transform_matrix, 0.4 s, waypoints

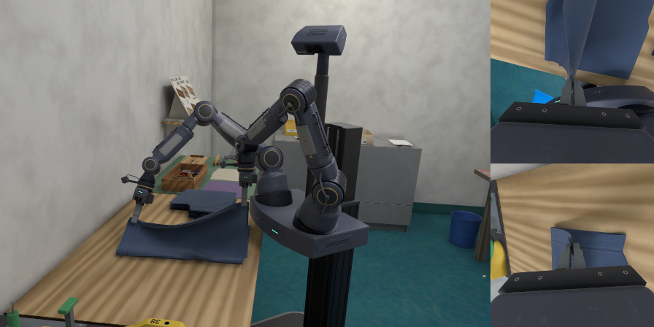R 630 -259 94, 40 31 -86, -34 -82 -46, 5. L 263 -40 193, 7 11 -99, -44 -89 -13, 3. Base. Camera 906 1148 716, -46 -85 -26, -88 47 4
right matrix: 0.850 -0.340 0.401 0.630 -0.476 -0.821 0.314 -0.259 0.223 -0.458 -0.860 0.094; gripper: 0.005
left matrix: 0.895 -0.441 0.069 0.263 -0.446 -0.888 0.109 -0.040 0.014 -0.128 -0.992 0.193; gripper: 0.003
base: 0.000 0.000 0.000

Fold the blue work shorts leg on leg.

right matrix: 0.839 -0.332 0.431 0.629 -0.493 -0.800 0.343 -0.261 0.231 -0.500 -0.835 0.093; gripper: 0.000
left matrix: 0.894 -0.442 0.075 0.261 -0.448 -0.886 0.116 -0.043 0.015 -0.137 -0.990 0.192; gripper: 0.006
